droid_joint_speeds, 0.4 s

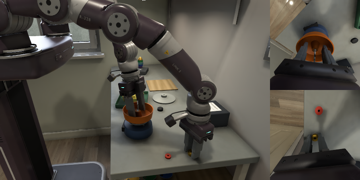R joints 12 84 11 40 -1 45 -31, 576 -298 16, -1 0 -100, -34 94 0, 23. L joints -44 52 27 74 0 16 0, 410 -150 95, 14 -13 -98, 70 71 0, 49. Torso joints 754. Base. Camera 363 -721 437, 7 91 -41, 100 -8 -2

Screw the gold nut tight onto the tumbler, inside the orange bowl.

[-0.04, -0.75, 0.36, 0.50, 0.00, -0.12, -0.53, 1.00, 0.01, -0.28, -0.01, 0.04, -0.01, 0.34, 0.00, 0.42, 0.006, 0.000, 0.000, 0.000]
